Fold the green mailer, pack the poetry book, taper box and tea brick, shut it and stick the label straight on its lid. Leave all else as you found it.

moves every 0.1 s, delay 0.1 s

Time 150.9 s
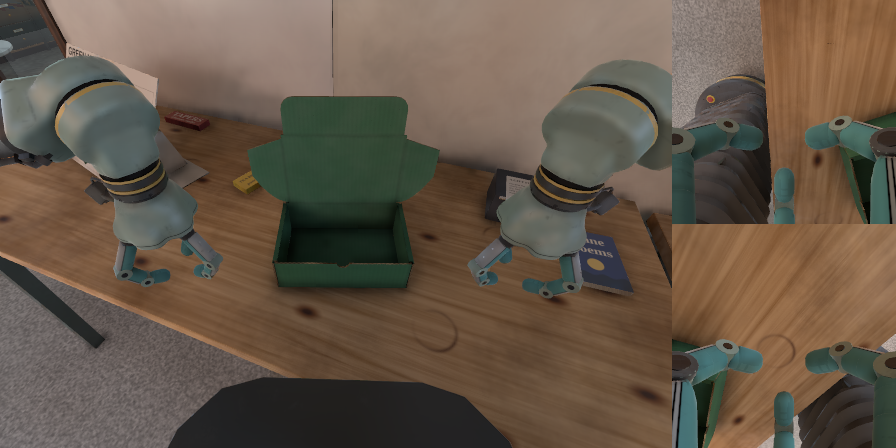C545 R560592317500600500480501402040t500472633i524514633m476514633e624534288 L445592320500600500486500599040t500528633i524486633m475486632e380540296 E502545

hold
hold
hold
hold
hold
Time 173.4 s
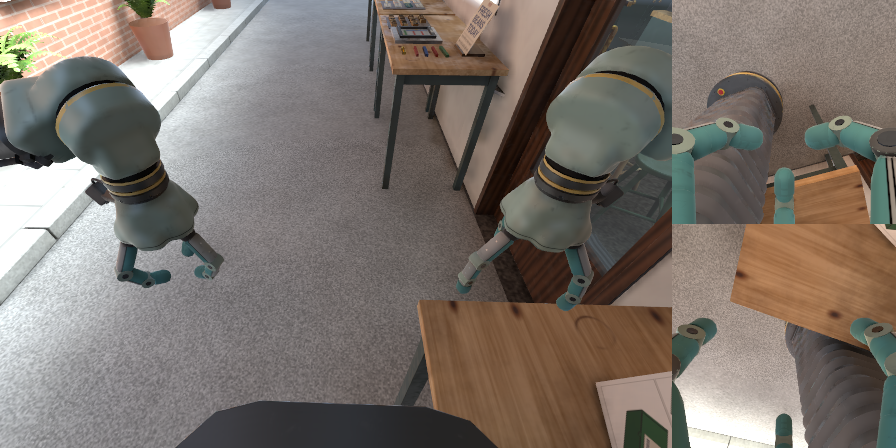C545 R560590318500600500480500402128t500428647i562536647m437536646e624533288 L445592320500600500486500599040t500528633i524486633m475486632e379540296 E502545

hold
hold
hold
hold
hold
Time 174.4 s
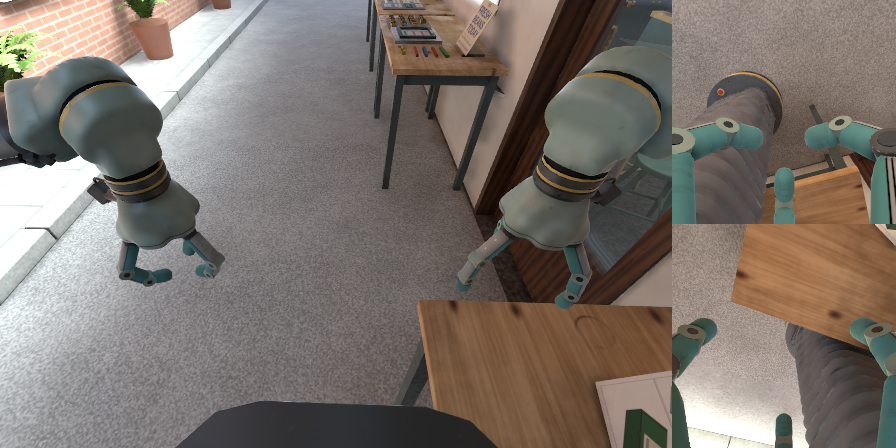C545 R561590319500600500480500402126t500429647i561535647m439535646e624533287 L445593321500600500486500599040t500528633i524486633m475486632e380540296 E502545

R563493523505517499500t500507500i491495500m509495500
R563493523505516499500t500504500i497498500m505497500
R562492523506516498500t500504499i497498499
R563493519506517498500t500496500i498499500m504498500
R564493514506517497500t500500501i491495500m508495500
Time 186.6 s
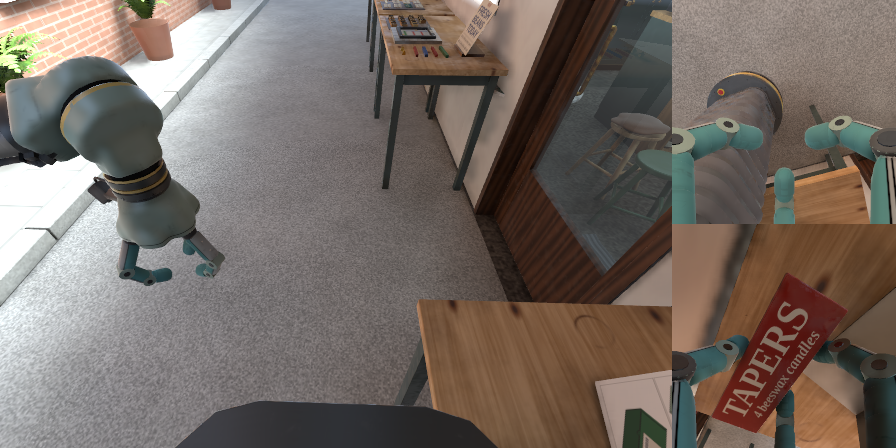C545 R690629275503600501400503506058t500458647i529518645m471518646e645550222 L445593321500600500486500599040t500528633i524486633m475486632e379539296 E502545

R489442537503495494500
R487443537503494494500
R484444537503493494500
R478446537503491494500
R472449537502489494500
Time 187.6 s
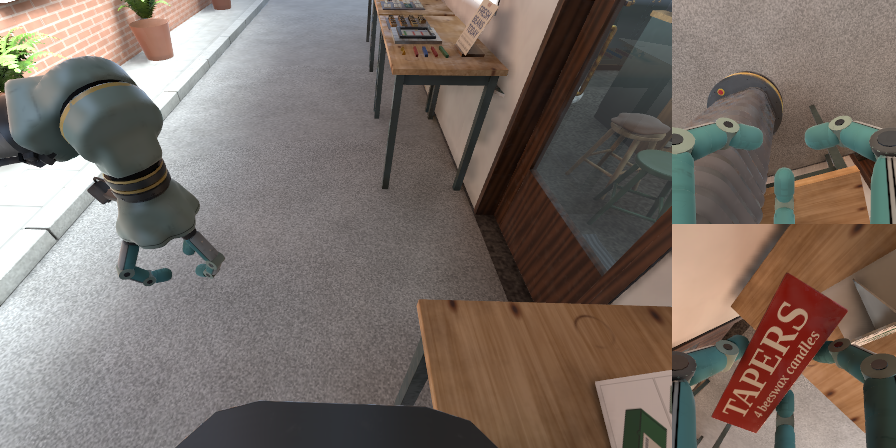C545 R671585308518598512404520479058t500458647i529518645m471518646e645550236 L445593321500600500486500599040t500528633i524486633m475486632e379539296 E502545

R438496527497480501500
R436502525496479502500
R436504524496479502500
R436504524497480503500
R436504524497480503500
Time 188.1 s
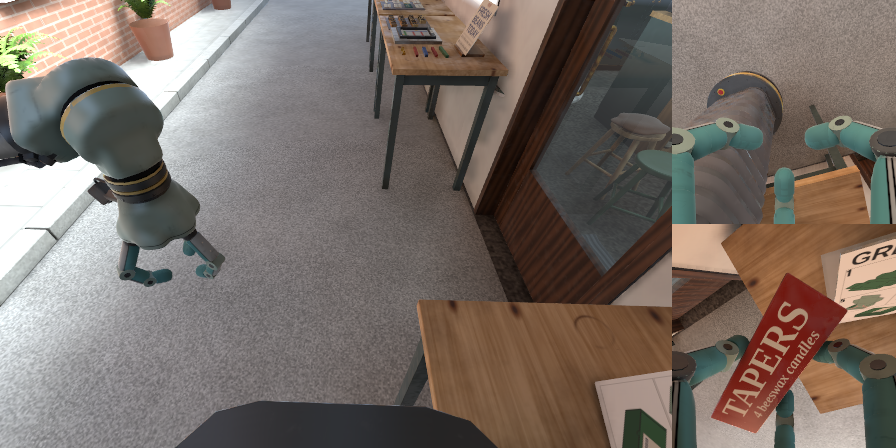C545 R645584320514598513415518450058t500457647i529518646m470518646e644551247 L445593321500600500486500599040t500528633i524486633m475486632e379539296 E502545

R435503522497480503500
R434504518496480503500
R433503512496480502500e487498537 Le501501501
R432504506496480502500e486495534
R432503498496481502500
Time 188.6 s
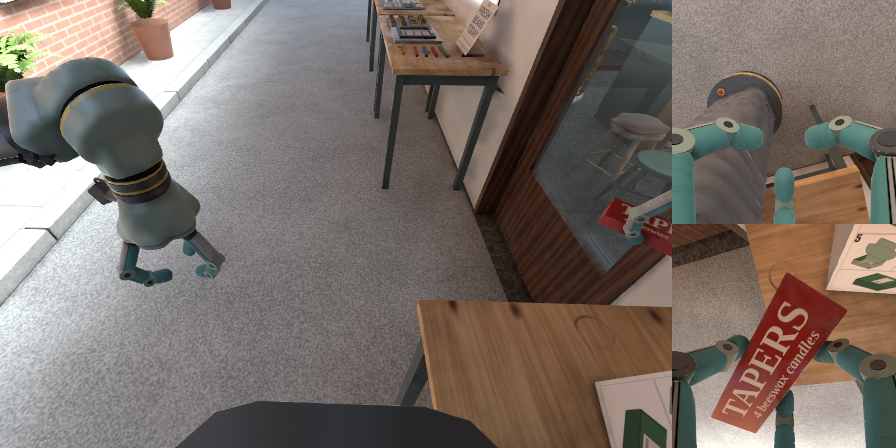C545 R617586329506599510433512426058t500457647i529518646m470518646e640553263 L445593321500600500486500599040t500528633i524486633m475486632e379539296 E502545

R432503491496482502500
R433503485496483502500
R433503482496483501500
R434503480496483501500
R434503479496483501500
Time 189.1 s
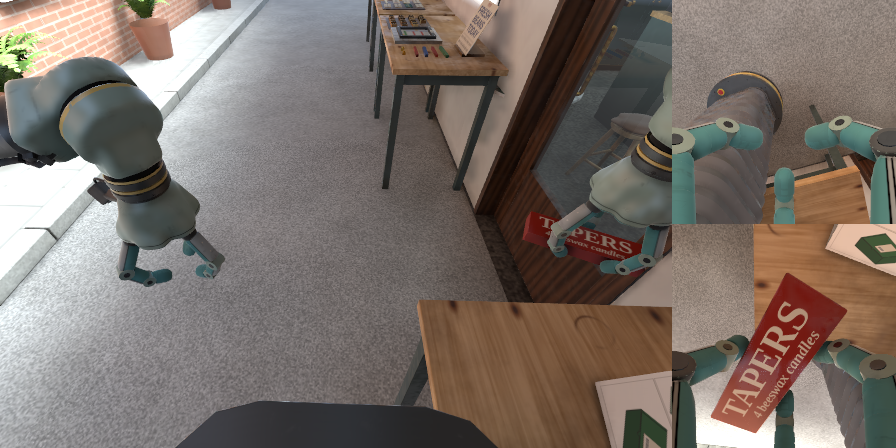C545 R588588326502600505456506411058t500457647i529518646m470518646e634552276 L445593321500600500486500599040t500528633i524486633m475486632e380539296 E502545

R435503479496483502500
R438503480497484502500e470502539
R457502485498489501500
R478500492
hold
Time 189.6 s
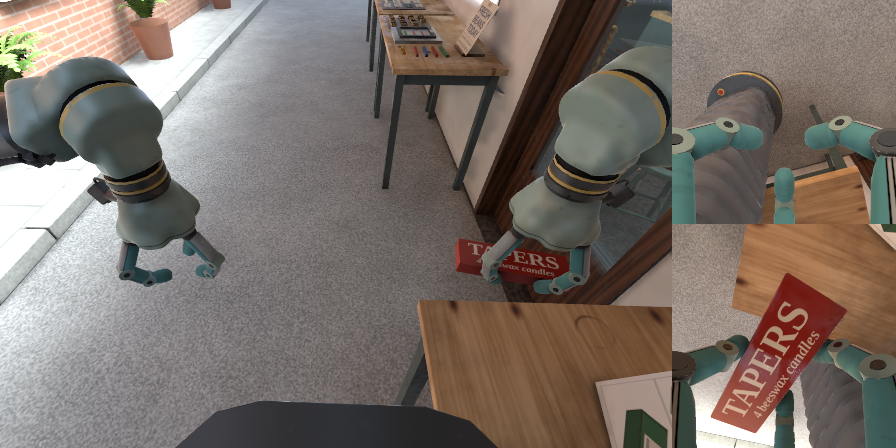C545 R561590318501600501479501402058t500457647i529518646m470518646e623553292 L445593320500600500486500599040t500528633i524486633m475486632e380539296 E502545

hold
hold
hold
hold
R500499499
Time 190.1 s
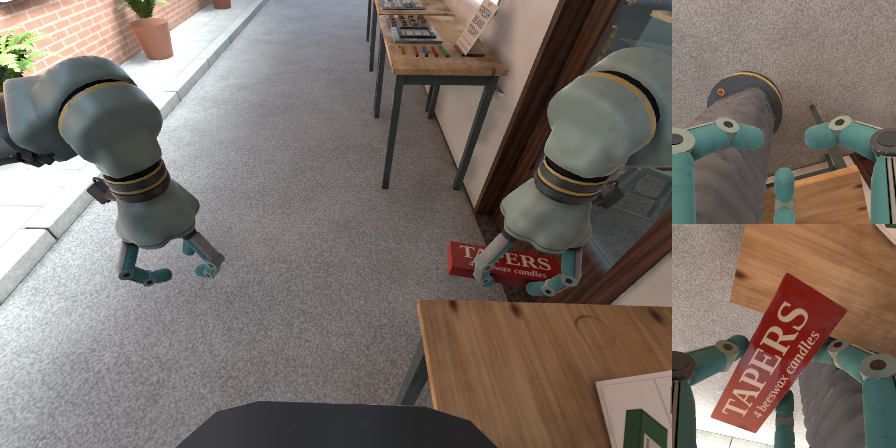C545 R560590317500600500479500402058t500457647i529518646m470518646e622553293 L445593321500600500486500599040t500528633i524486633m475486632e380539296 E502545

hold
hold
B499500499
B494501492
R500499498 B485503479
B473507463
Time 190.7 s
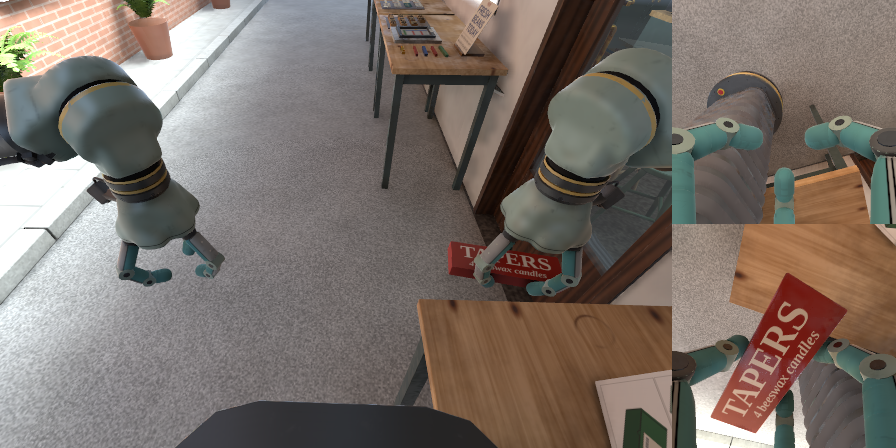C545 R560590317500600500479500402058t500457647i529518646m470518646e622553292 L445593320500600500486500599040t500528633i524486633m475486632e380539295 E502545

B462510448
B452512436
B446514428
B443515423
B443516421
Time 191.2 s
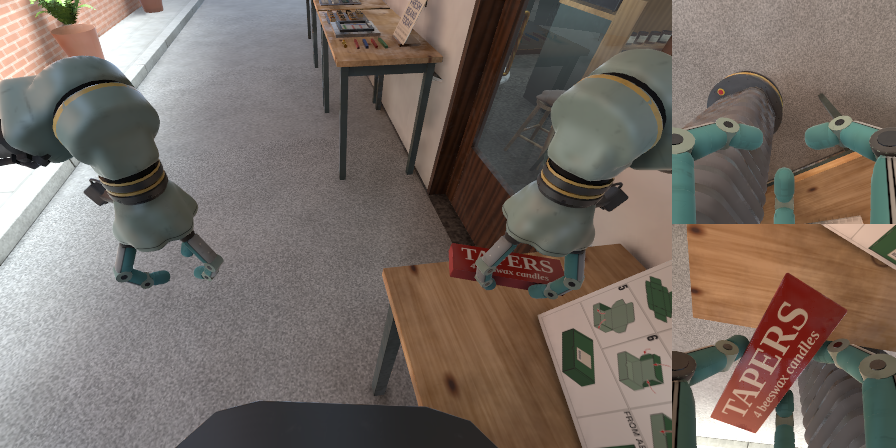C545 R560590316500600501479501402058t500457647i529518646m470518646e622553291 L445592319500600500486500599040t500528633i524486633m475486632e379539295 E502545

B444515423
B448514429
B455512438
B464510450
B474506465
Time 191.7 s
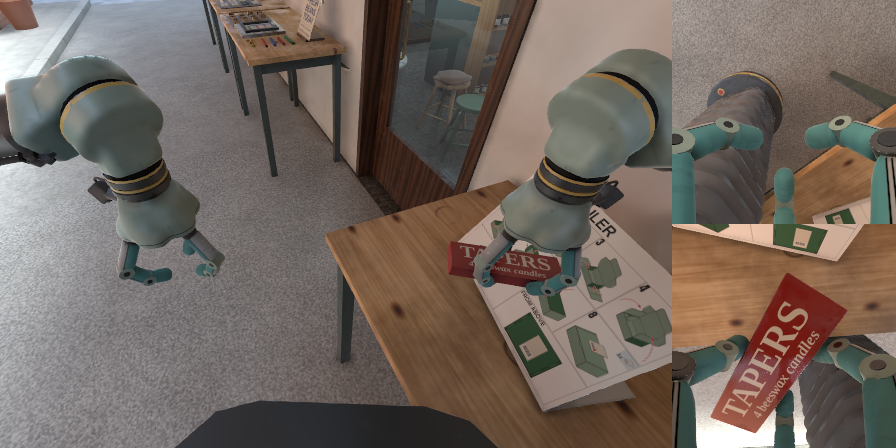C545 R560590318500600501479501402058t500457647i529518646m470518646e622553294 L445592321500600500486500599040t500528633i524486633m475486632e380539297 E502545

B486503481
B494499490
B493494485
B485487470
R503498495500500501500 B476482454
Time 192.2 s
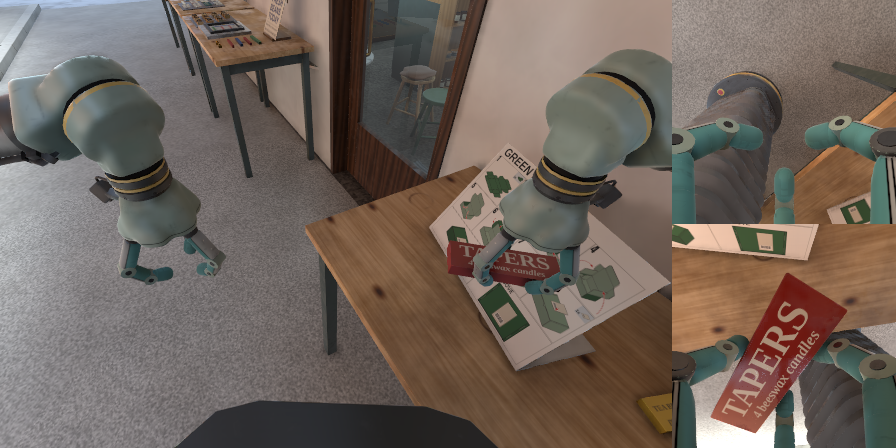C545 R560590318501600500479500402058t500457647i528518646m470518646e623553292 L446593321500600500486500599040t500528633i524486633m475486632e381539296 E502545

R506496489 B468477441
B462473431
B458470424
B457469421
B457470421
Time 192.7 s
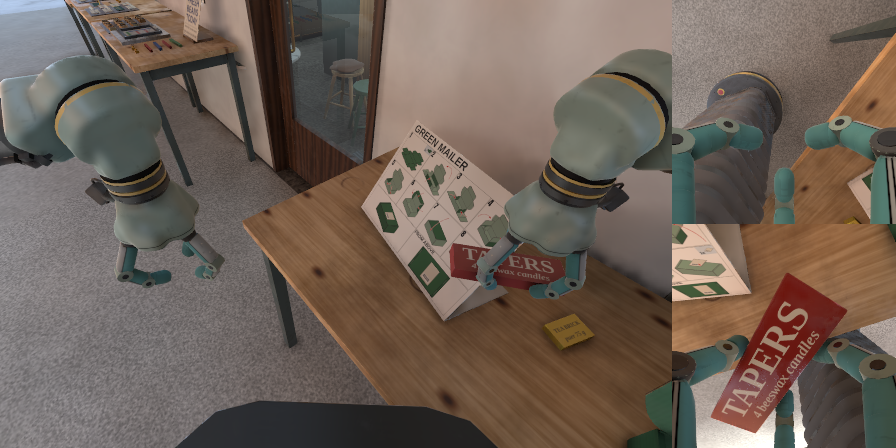C545 R560590316500600500479500402058t500457647i528518646m470518646e622553292 L445592320500600500486500599040t500528633i524486633m475486632e379539296 E502545

B460472425
B464475433
B471479444
B478484457
B486489473
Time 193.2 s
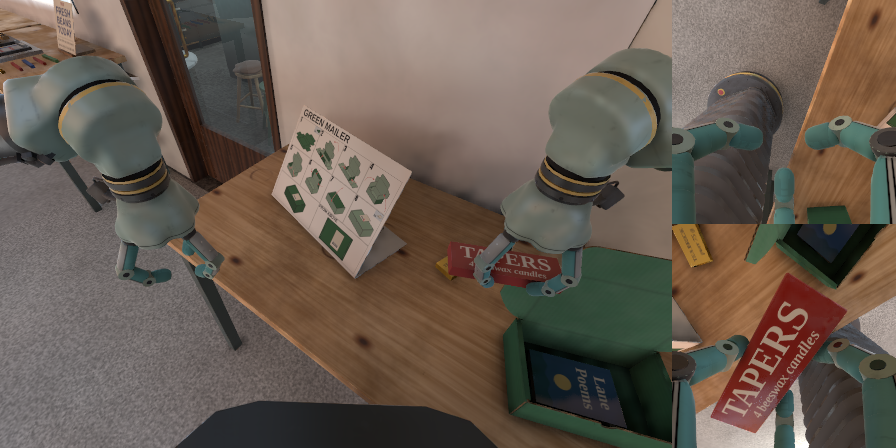C545 R560590317499600500479500402058t500457647i528518646m470518646e621553293 L445592321500600500486500599040t500528633i524486633m475486632e378539297 E502545

B494494487
B499493489
B501485479
B501473462
B500463448
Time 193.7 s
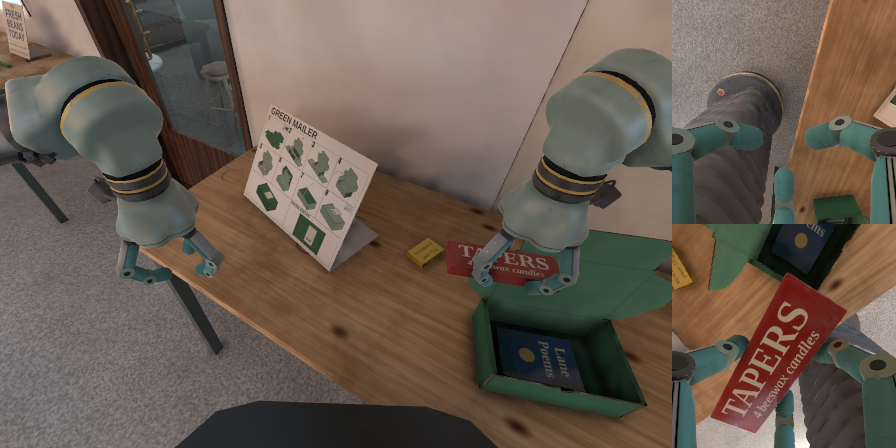C545 R561590318501600500480500402058t500457647i528518646m470518646e624553292 L446593321501600500485500599040t500528633i524486633m475486632e382539296 E502545

B499454436
B498448427
B498444422
B498444421
B499446423
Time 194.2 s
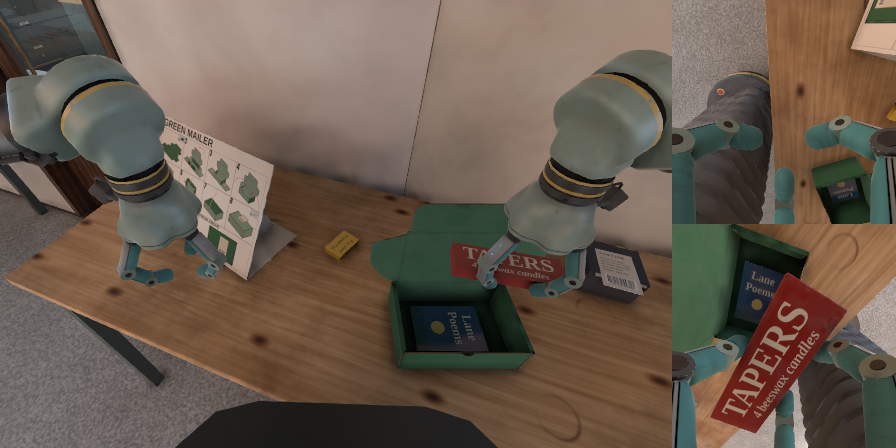C545 R561590317500600500479500402058t500457647i528518646m470518646e622553291 L446592320500600500486500599040t500528633i524486633m475486632e379539296 E502545

B499451428
B499457437
B499465450
B500474464
B501485479
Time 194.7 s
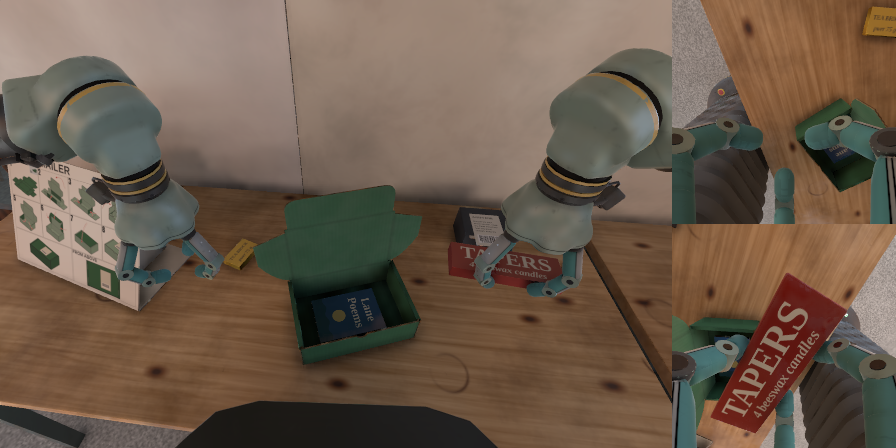C545 R560590317499600500479500402058t500457647i528518646m470518646e620553292 L445592320499600500486500599040t500528633i524486633m475486632e378539295 E502545

hold
hold
R496498500500500499500
hold
hold
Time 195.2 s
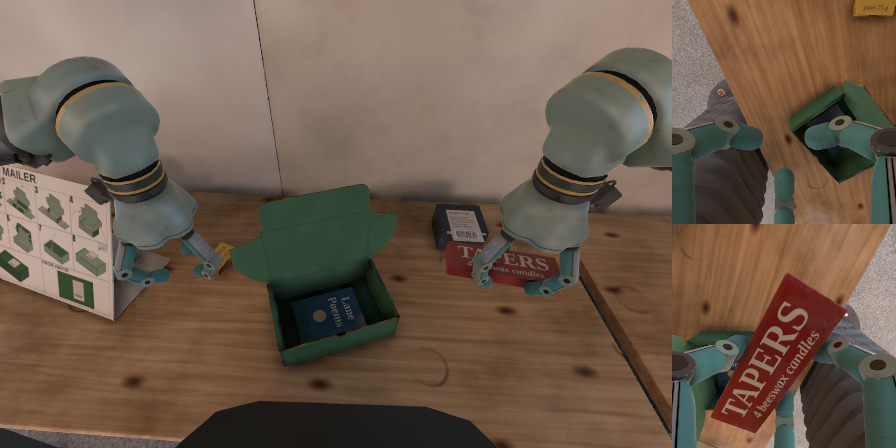C545 R560590317500600500480500402058t500457647i528518646m470518646e622553293 L445593321500600500485500599040t500528633i524486633m475486632e380539295 E502545

hold
hold
hold
hold
hold
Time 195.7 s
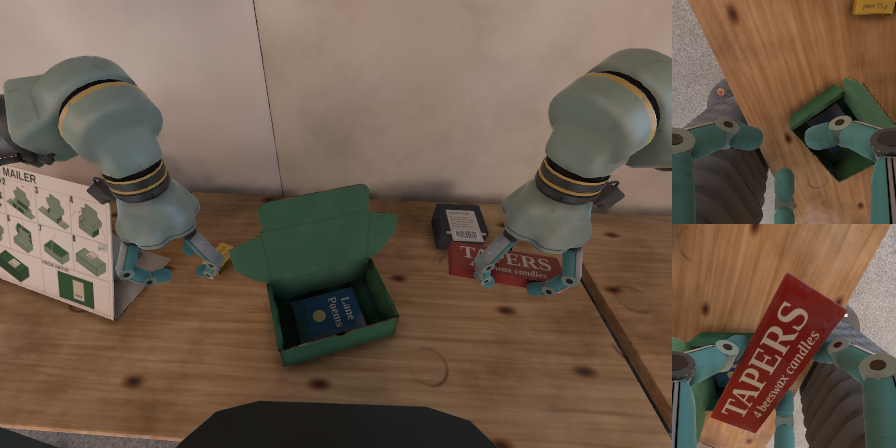C545 R560590317500600500479500402058t500457647i528518646m470518646e622553292 L445592321500600500486500599040t500528633i524486633m475486632e379539296 E502545

R499500499 L499501499
R500505498e499506501 L500505498e501507501
R501512498e499514501 L501512498e501514501
R501521498e499523501 L501520498e501523501
R500527499e499529501 L500527499e501528501
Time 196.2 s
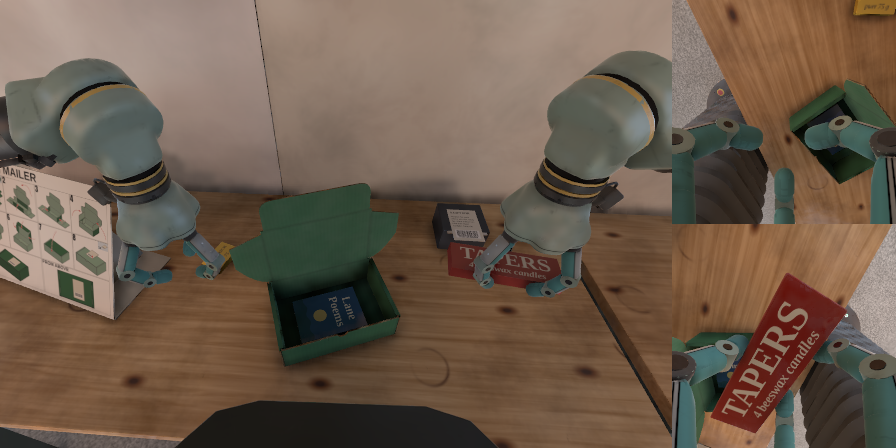C545 R560590317500600500479500402058t500457647i528518646m470518646e622553292 L445593320500600500486500599040t500528633i524486633m475486632e380539296 E502545

R500532500e500532500 L500532500e501532502
R499530499e500530500 L500531499e501530502
R500525499e500526500 L500526499e501527501
R500523499e499525501 L500524498e501526501
R500524499e499526501 L500524498e501526501
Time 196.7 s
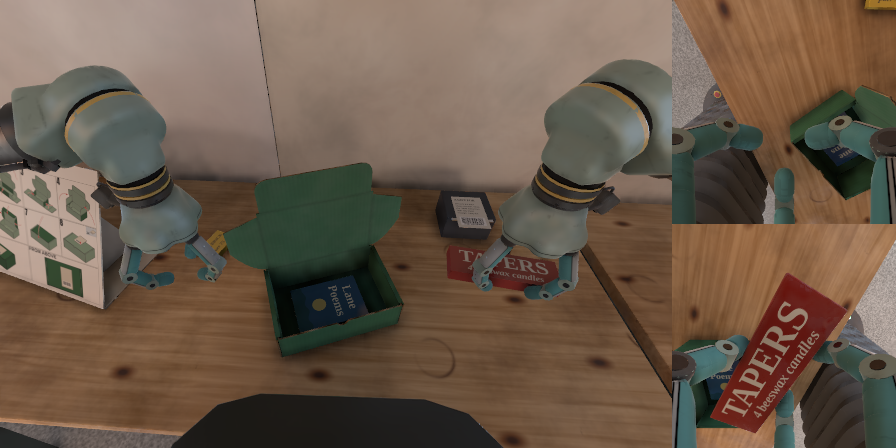C545 R560592317500600500479500402058t500457647i528518646m470518646e622555292 L445595320500600500486500599040t500528633i524486633m475486632e380540296 E502545

R500523499e499525501 L500524498e501526501
R500522499e499524501 L500522499e501524501
R500522499e499523501 L500522499e501524501
R500523498e499525501 L500523499e501525501
R500524498e499525501 L500524499e501526501
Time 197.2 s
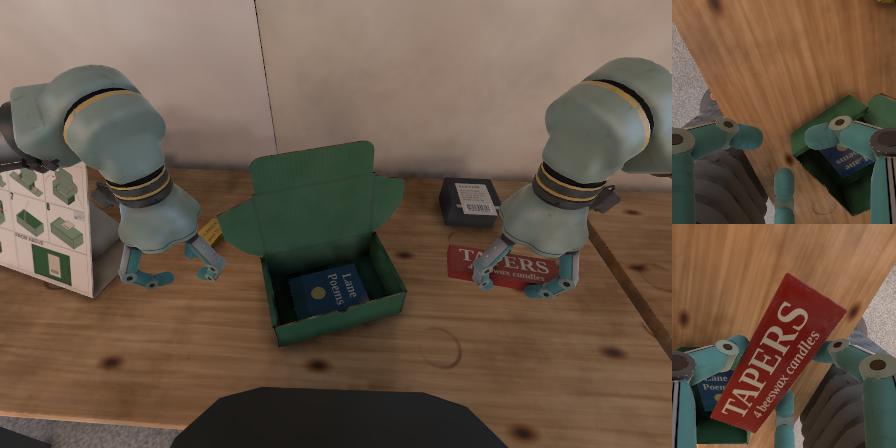C545 R560592317500600500479500402058t500457647i528518646m470518646e622554292 L445594320500600500486500599040t500528633i524486633m475486632e380540296 E502545

R500524499e499527501 L500525499e501527501
R500523499e499525501 L500523499e501526501
R500518499e499521502 L500518499e501522501
R500510499e499513501 L500510499e502514501
hold
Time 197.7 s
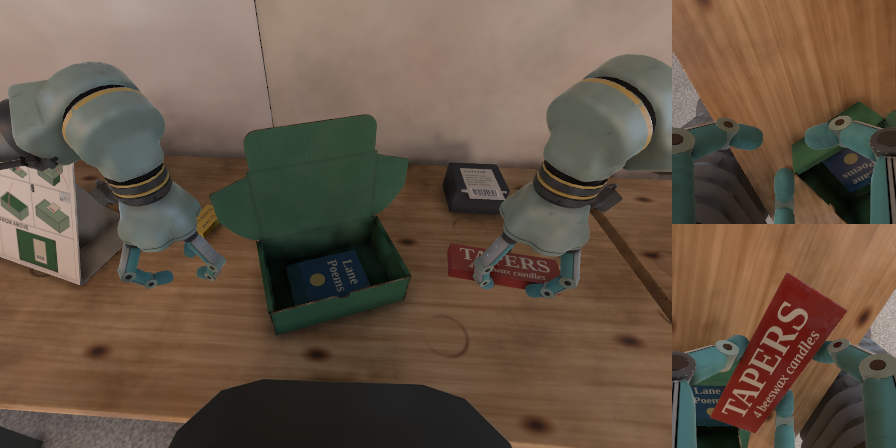C545 R560591317500600500479500402058t500457647i528518646m470518646e622554292 L445594320500600500486500599040t500528633i524486633m475486632e380540296 E502545

hold
hold
hold
hold
R496500501500499500500
R476504510500492500500
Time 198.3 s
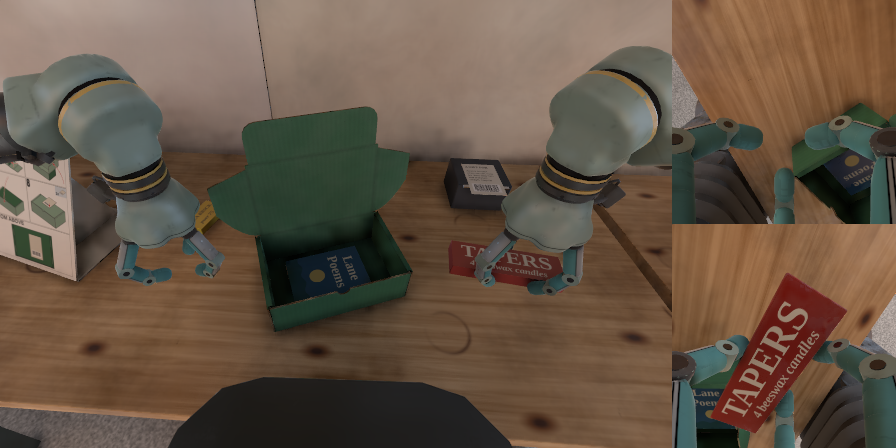C545 R560590317500600500479500402058t500457647i528518646m470518646e622553292 L445592321500600500486500599040t500528633i524486633m475486632e380539296 E502545

R452508521500485500500
R434512530500479500500
R428513534500477500500
R428513534501476500500
R428512532501477501500
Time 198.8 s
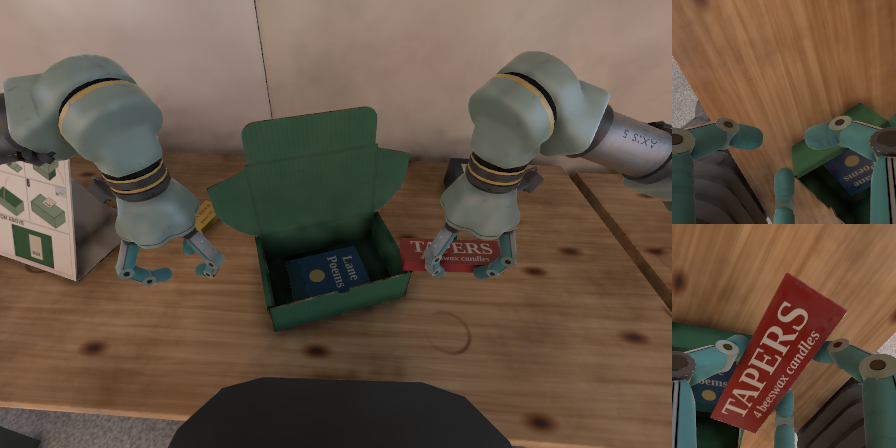C545 R542594326500600499500499400058t500457647i528518646m470518646e606553307 L445592321500600500486500599040t500528633i524486633m475486632e380539296 E502545

R428510528501480501500e432503531
R427509524501484501500e430505526
R426508516501490501500
R430509509
R451519503
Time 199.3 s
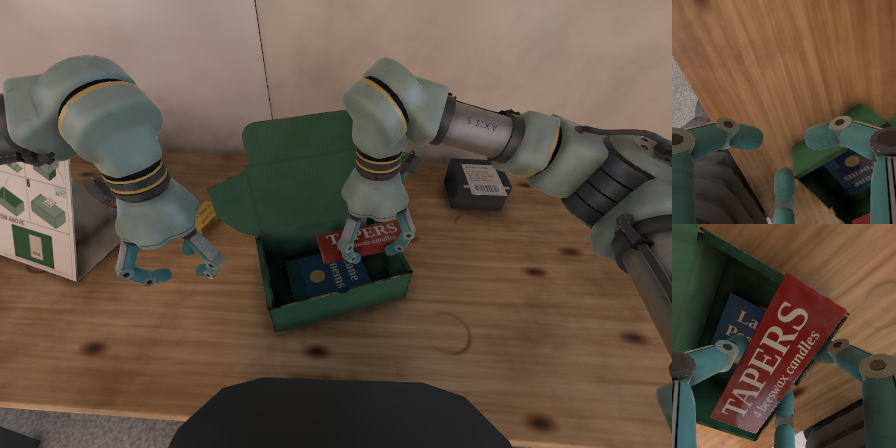C545 R510599338500600500528499404058t500457647i528518646m470518646e576554320 L445593320500600500486500599040t500528633i524486633m475486632e380539296 E502545

R476532500
R495542499
R502543499
R502536499
R501527499500500500500
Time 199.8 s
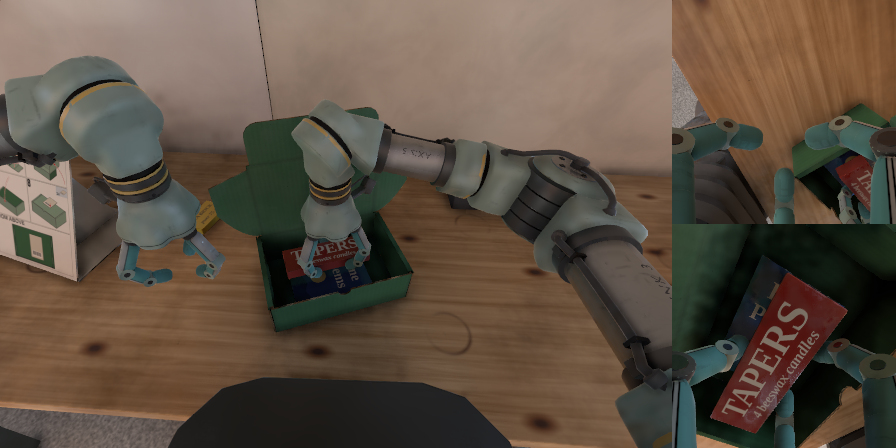C545 R497612339500600500529500404058t500457647i528518646m470518646e565563321 L446593320500600500486500599040t500528633i524486633m475486632e380539296 E502545

R500518499
R500514498e498513498
R501508498e499511498
hold
hold
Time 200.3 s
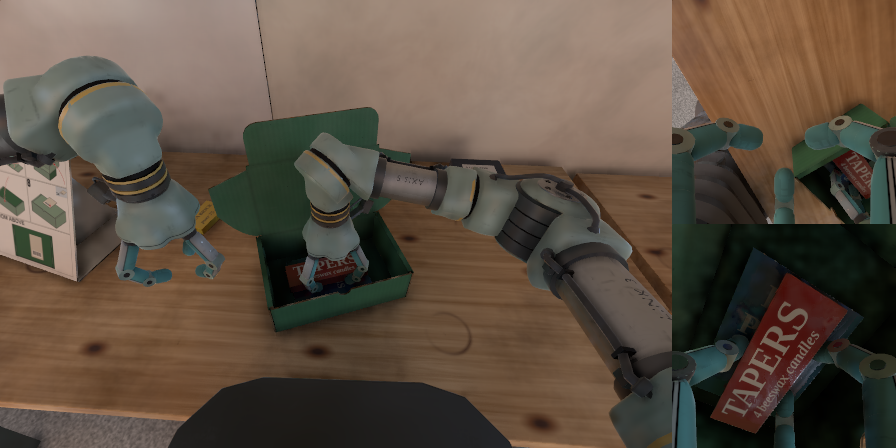C545 R497622339500600500529500404058t500457647i528518646m470518646e565570320 L446593320500600500486500599040t500528633i524486633m475486632e380539296 E502545

R501499499
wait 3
Lt500502502i502499502m498499502
Lt500513510i512494510m489493510
Lt500527514i529484515m472483515
Lt500540512i538478512m463478512
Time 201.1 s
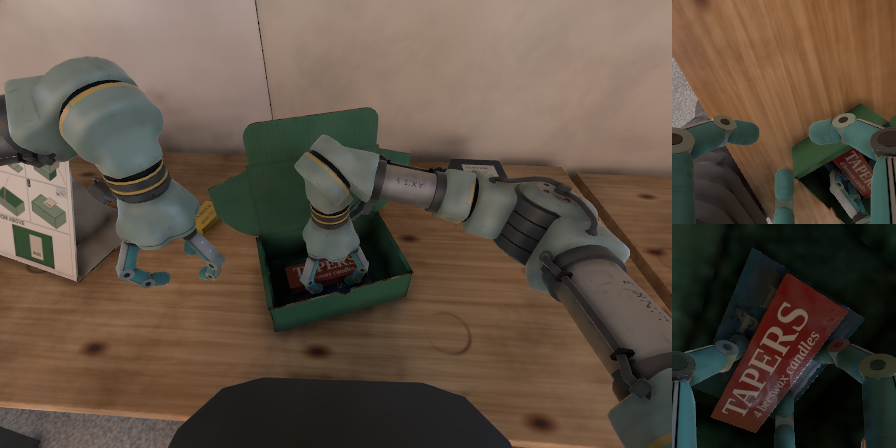C545 R497622339500600500529500404058t500457647i528518646m470518646e565570320 L446593320500600500486500599056t500536640i531482640m469482640e380539296 E502545

Lt500538504i533481504m467481504
Lt500525499i520488498m480488498
Lt500513498m491495498
Lt500505499
hold
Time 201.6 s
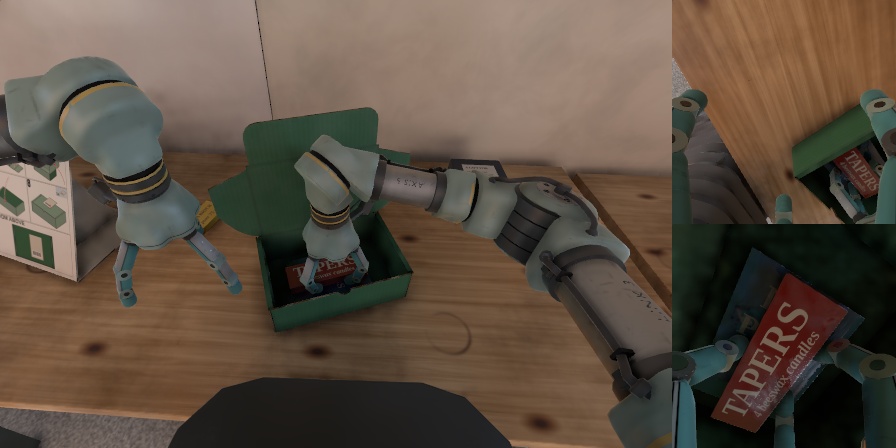C545 R497622339500600500529500404058t500457647i528518646m470518646e565570320 L446593320500600500486500599142t500582647i570459647m429459647e380539296 E502545

Rt500507499i499495499m500496500 L495499496500506500500t500487500i493504500m508505500
Rt500499500i499500500m501500500 L486499491500517500500i490506500m510506500
Rt500499500i501501500m499501500 L476499486500528500500t500489500i490506500m509505500
Rt500498500i503501500m497501500 L471498483500533500500t500494499i491506499m509505499
R501492499t500497500i505501500m496501500 L470498484500535500500t500495500i490506500m510505500
R501480499t500493500i512505500m489505500 L471499487500535500500t500495500i490506500m510506500
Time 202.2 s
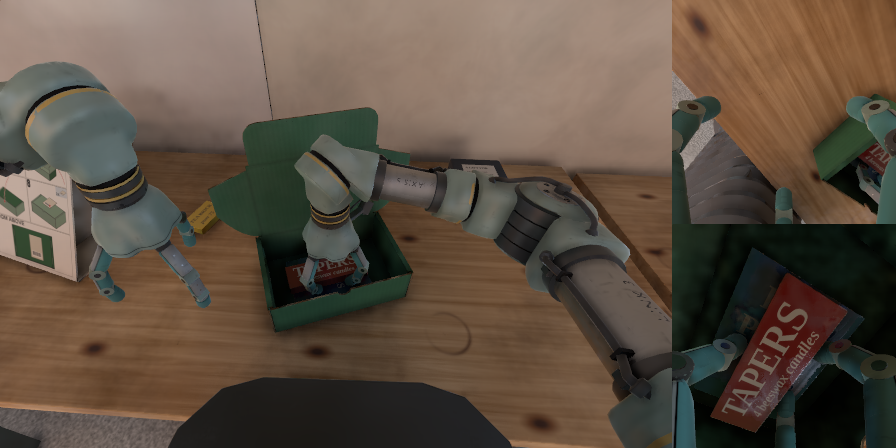C545 R497622339500600500529500404062t500455647i529519646m469520646e565570320 L439593317500600500512500599119t500567647i558466647m441466647e374539289 E502545

R501464500t500490500i515507500m487506500 L473500496500535500500t500494500i491505500m509506500
R501450499t500494500i511506500 L475501506500535501500t500493500i496502500m504502500
R504445493t500499500 L479503524500534501500t500492500i497502500m504502500
R510448483t500502500 L484505544500532501500t500502500i496502500m503502500
R525460475500504500500 L490507561500529500500t500494500i485509499m515509499
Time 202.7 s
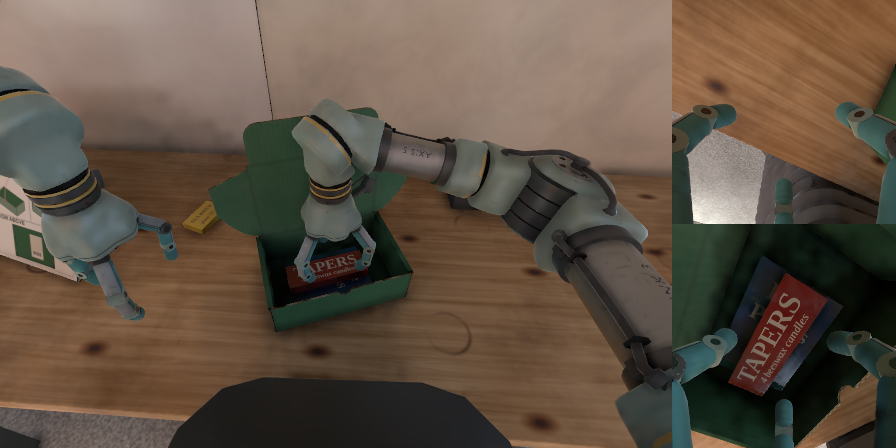C545 R497607339500600500529500404088t500446647i544526646m456525646e565560322 L427593317500600500560500580095t500557647i547473647m452472647e368539279 E502545

R544474473500509500500e540493493 L494507571501527500500t500497500i499500500m501500500
R561486475500514500500 L496508574501525500500t500497500i501499500m499500500e530496539
R569492477499516500500 L497507575501525500500t500499500i507496500m494496500
R571493478499516500500 L497506575501524500500
R570494479499516500500 L496507575501524500500
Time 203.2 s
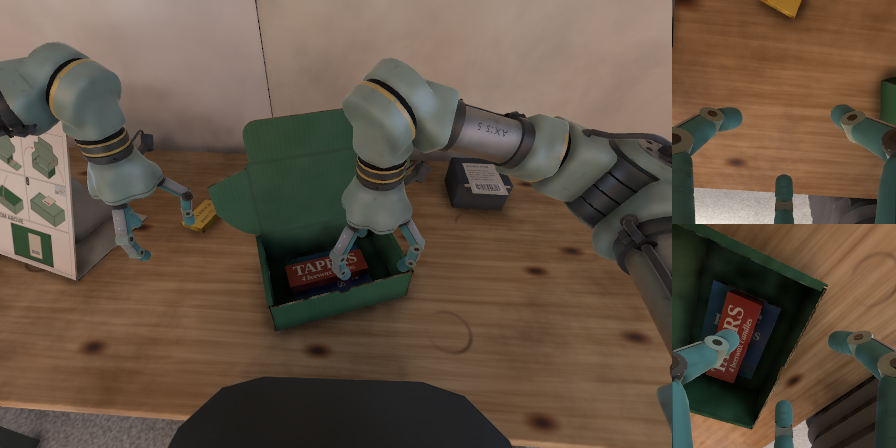C545 R516596329500600501516501401088t500448647i544526646m455526646e583555318 L423597346500600499587500550087t500554647i543475647m456475647e378537292 E502545

R569494479500516500500 L496510573501523500500
R568493480500516499500e558502464 L497513569501523501500m499500500
R568494480500516499500 L498521557502519501500
R569494480499516499500 L499534537502513501500
R559494483499514500500 L500537517
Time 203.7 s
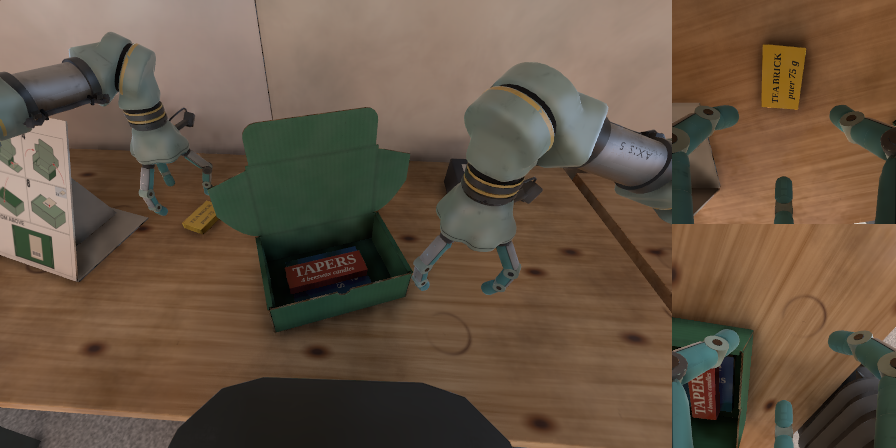C545 R545594321500600501492501400088t500448647i544526646m455526646e610556303 L420603377500600499598500518090t500553647i546474646m455474647e398539310 E502545

R536495488 L501526504
L500510500
R501499498
hold
hold
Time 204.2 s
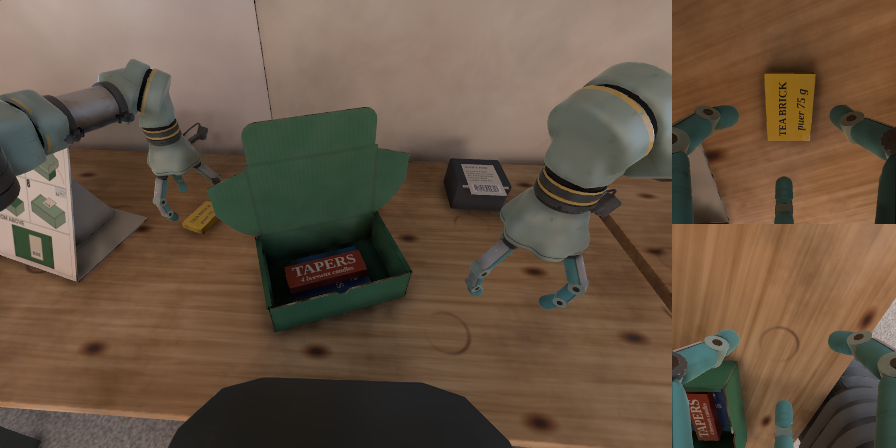C545 R560592316500600500480500402088t500448647i544526646m455526646e623555292 L420612382500600500599500513090t500553647i546474646m454474647e401545314 E502545

hold
hold
L501498498
R501498499
hold
hold
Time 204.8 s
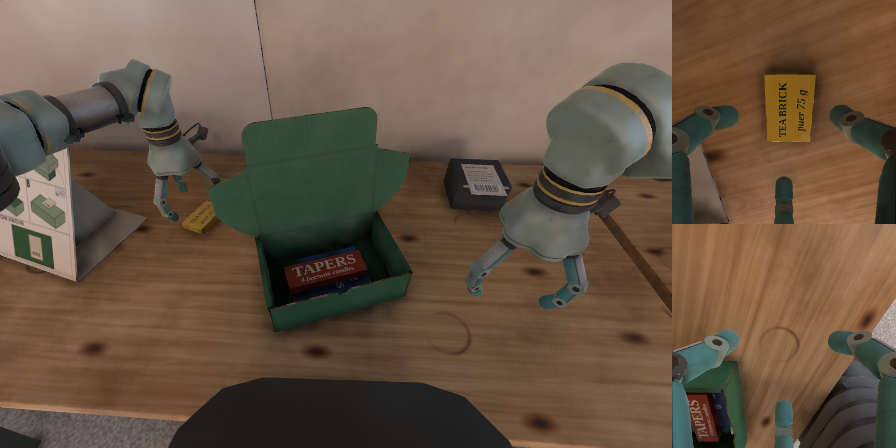C545 R560593316500600500480500402088t500448647i544526646m455526646e623555292 L420613382500600500599500513090t500553647i546474646m454474647e401545314 E502545

R500499499
hold
L500500499
L502509498
L504521498
L505528498
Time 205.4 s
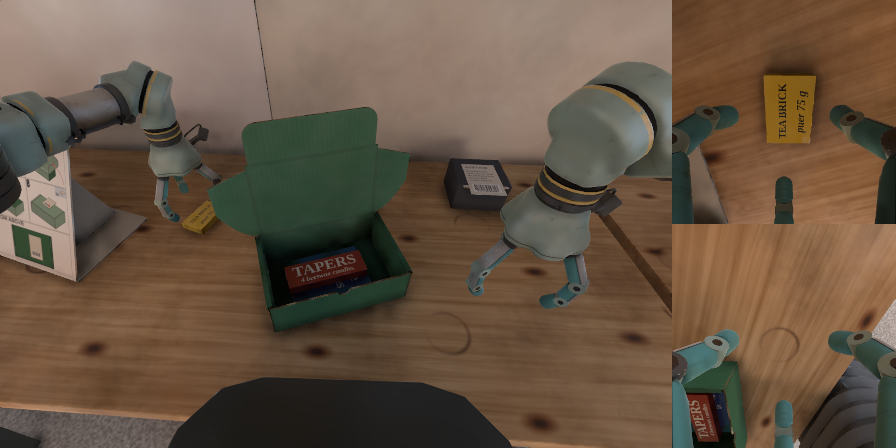C545 R561592317500600500480500402088t500448647i544526646m455526646e623555291 L421614382500600500599500513090t500553647i546474646m454474647e402546314 E502545

L503527499
L501522499500500499500
L501518498
L501512498
hold
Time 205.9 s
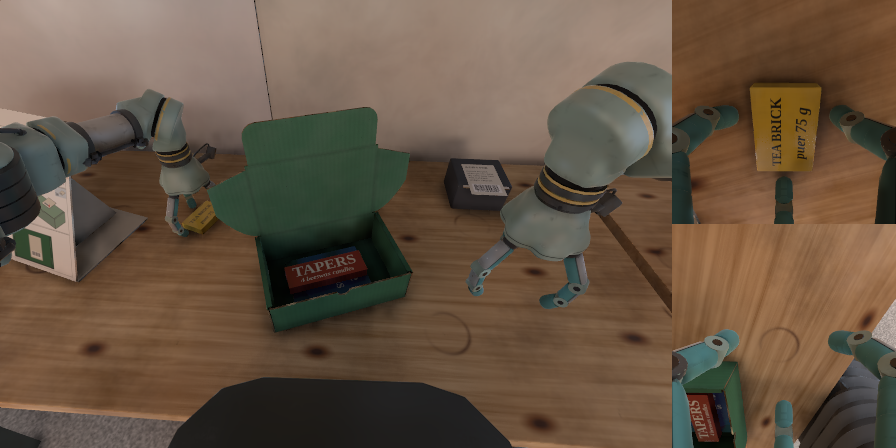C545 R561592316500600500480500402088t500448647i544526646m455526646e623555291 L422625382500600500599500513090t500553647i546474646m454474647e402552315 E502545

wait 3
Lt500497499i497502500m503502500
Lt500495499i495503500m504503500
Lt500495500
Lt500495500i495503500m505502500
Lt500495500i496503500m505502500
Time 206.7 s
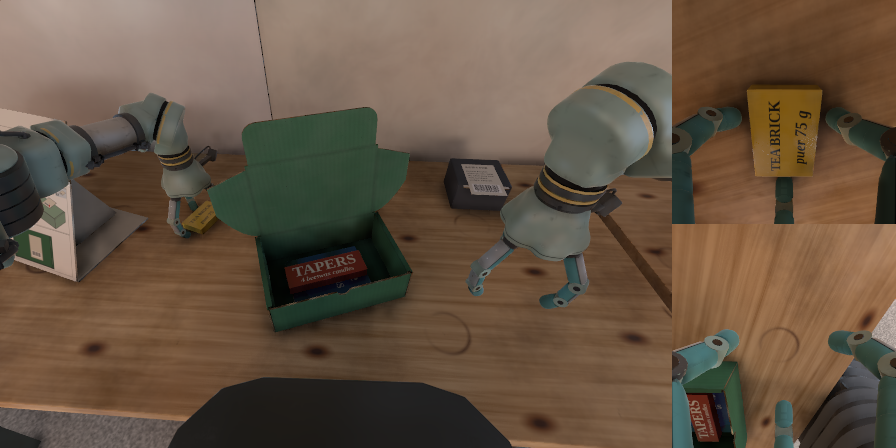C545 R561592317500600500480500402088t500448647i544526646m455526646e623555292 L422626382500600500599500513083t500549646i543475646m457475646e403553315 E502545

Lt500495500i496503500m505502500
Lt500495500i496502500m504503500
Lt500495500i496502500m504503500
Lt500495500i496502500m504503500
Lt500496500i496502500m504502500
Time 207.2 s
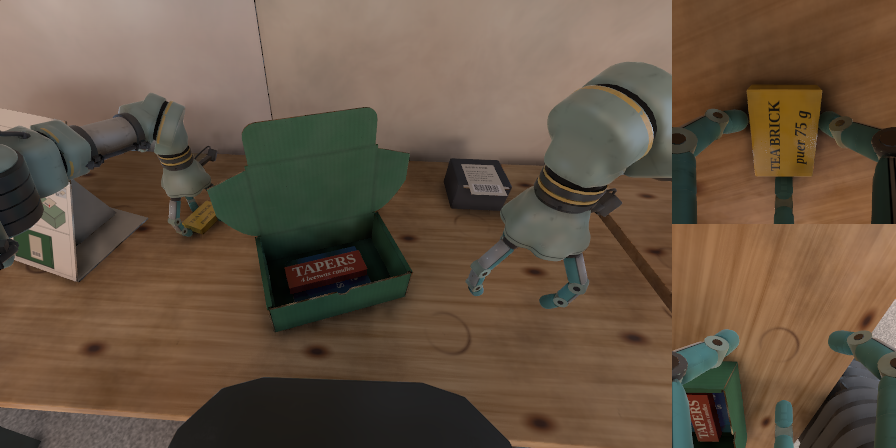C545 R561592317500600500480500402088t500448647i544526646m455526646e623555292 L422626382500600500599500513070t500541646i538478646m462478646e403553315 E502545

Lt500495500i496502500m504502500
Lt500499500i496502500m504502500
Li499501500m501500500
Lt500496499i494503499m505503499
Lt500491498i490506498m510506498
Lt500489497i487508497m513508497
Lm512507497
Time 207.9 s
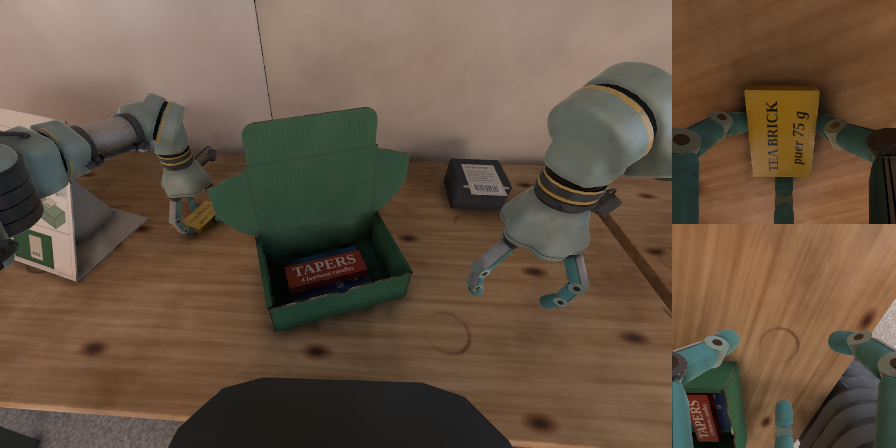C545 R561592317500600500480500402088t500448647i544526646m455526646e623555292 L422626382500600500599500513062t500537646i535479646m466480646e403553315 E502545

Lt500491498i487508497m510506497
Li487509497
Lm509505498
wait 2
L500485498
L500469498
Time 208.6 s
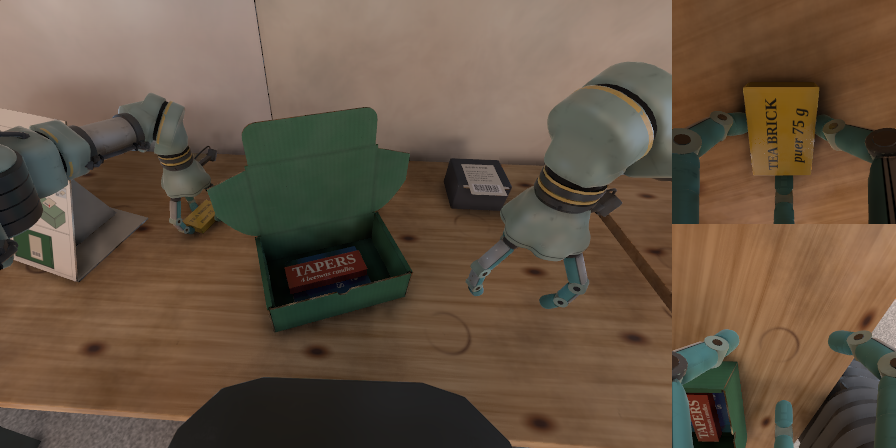C545 R561592317500600500480500402088t500448647i544526646m455526646e623555291 L422626382500600500599500513060t500536646i535480646m468481646e403553315 E502545

L500448498
L500438495500501500500
R500499498 L500438480500504500500
L501447461500507500500i489510497m509504498
L502466442500509500500
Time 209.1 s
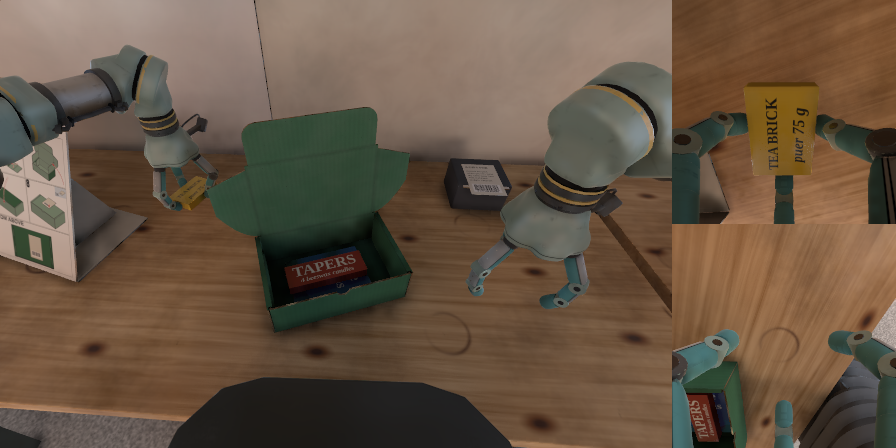C545 R561592316500600500480500402088t500448647i544526646m455526646e623555291 L422605378500600500599500510059t500536646i534480646m468482646e400542312 E502545

L503482430500511500500
L503495423499513500500
L504498421499514500500
L504500420499514500500
L505499419499514500500
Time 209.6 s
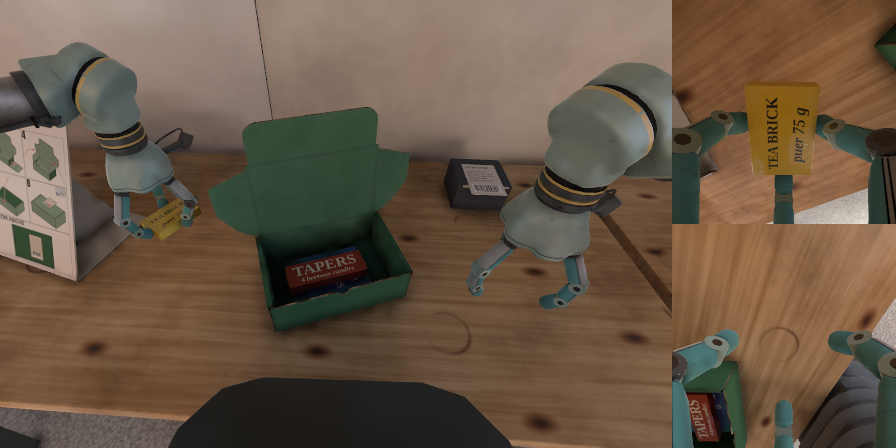C545 R561592316500600500480500402088t500448647i544526646m455526646e623555292 L423598349500600500600500493059t500536646i535480646m468481646e380535296 E502545

L506499419499514500500
L511499422499515499500
L529499439499518499500
L549499461499520499500
L566499489499521500500
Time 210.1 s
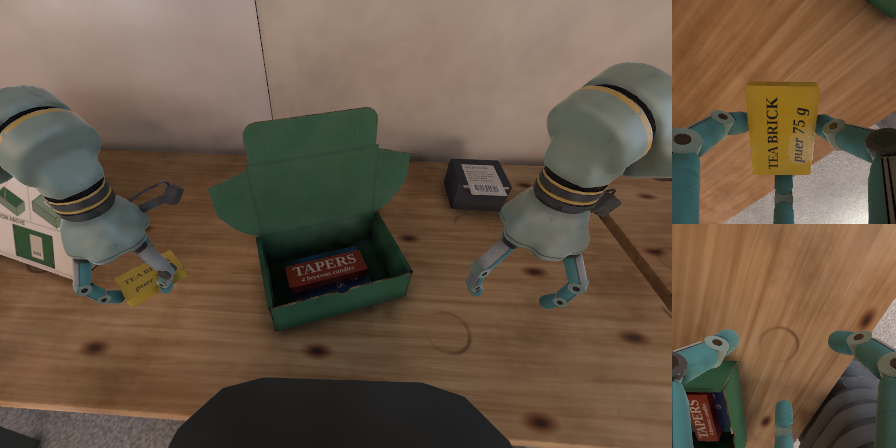C545 R561592317500600500480500402088t500448647i544526646m455526646e623555292 L430598318500600501595500470059t500536646i535480646m468481646e369537281 E502545

L574499510499519500500
L576499523500518500500
L575499526500517499500
L574499526500517499500
L573498527500516499500i488510496m507505498
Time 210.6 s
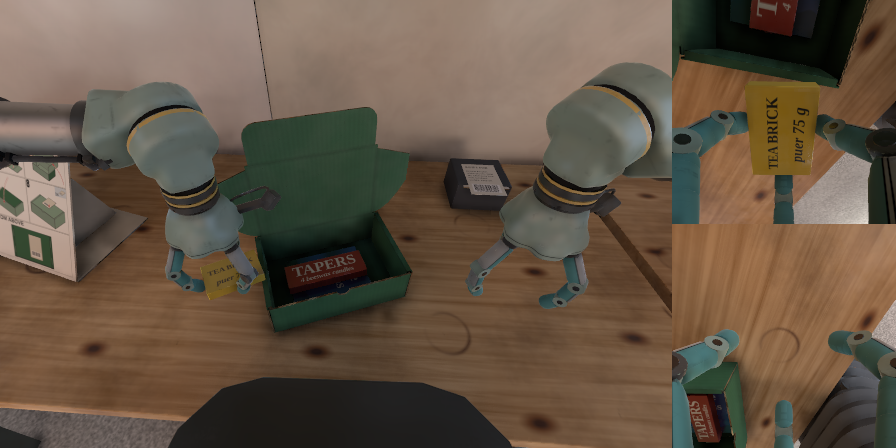C545 R561593317500600500480500402088t500448647i544526646m455526646e622555292 L460599323500600500583500444059t500536646i535480646m468481646e390533304 E502545

L571498532500513499500
L568499536501509499500
L557507535
L544516529
L525528518
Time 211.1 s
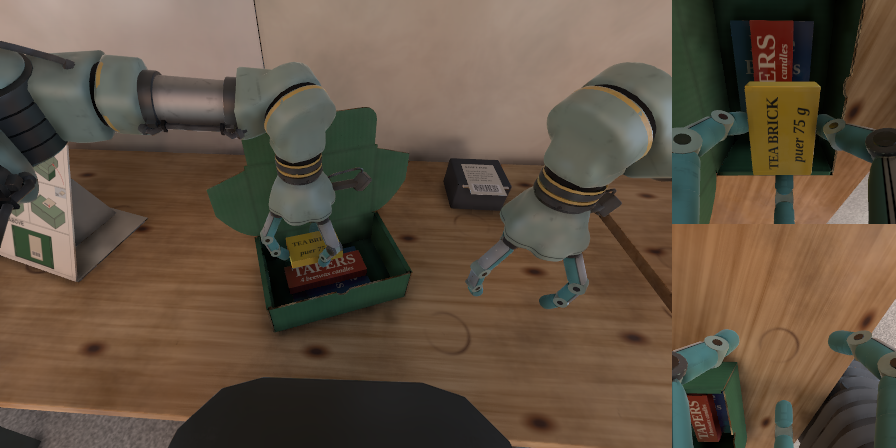C545 R560593316500600500480500402088t500448647i544526646m455526646e622555291 L489600337500600499573500432059t500537646i535481646m468482646e419532319 E502545

L510535509
L501535502
L498528499
L499519499t501490497m506504498
L499514498
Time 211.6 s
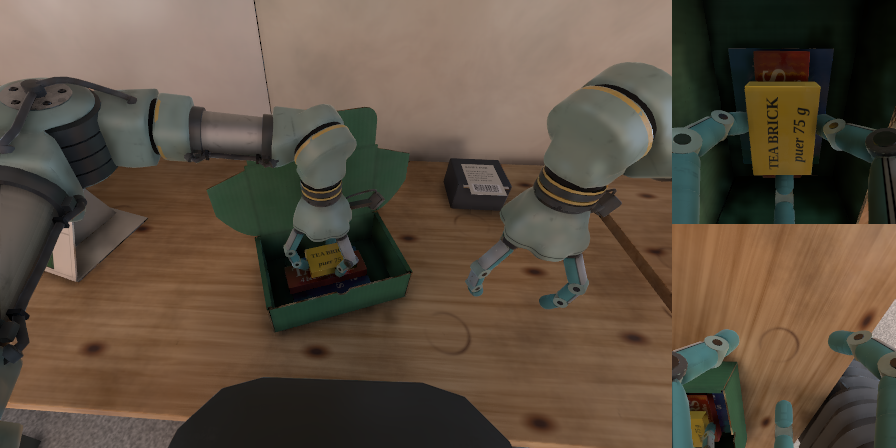C545 R560593316500600500480500402088t500448647i544526646m455526646e622555291 L494613341500600500574500432059t500537646i535481646m468482646e427541323 E502545

L499508499
L499504498
hold
hold
L499498499
hold
